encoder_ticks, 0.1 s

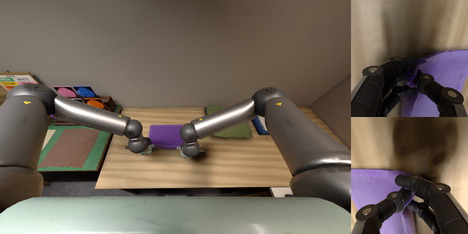R joints 80 16 -117 117 -71 -42 15, 408 -62 806, 34 0 -94, -94 7 -34, 0, tips 0 -7 143, 23 -10 140, 0 12 149, -23 1 145. L joints 87 34 -126 123 -56 -42 -7, 423 162 808, 34 0 -94, 94 0 34, 3, tips 0 12 146, 23 -1 145, 0 -9 148, -23 3 143. Torso joints 770. Base. Head 0 52. Camera 131 1 1489, 61 0 -79, 0 -100 0
2957,2235,717,3381,1241,1572,2216,0,0,-7,143,23,-10,140,0,12,149,-23,1,145,3033,2432,615,3452,1412,1567,1966,3,0,12,146,23,-1,145,0,-9,148,-23,3,143,770,0,0,2048,2049,2640

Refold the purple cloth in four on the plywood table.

2958,2232,716,3390,1232,1567,2231,0,0,14,131,23,-10,140,0,-9,139,-23,-9,140,3034,2432,613,3461,1406,1559,1976,0,0,-18,128,23,10,139,0,13,139,-23,9,140,770,-17,0,2048,2048,2640
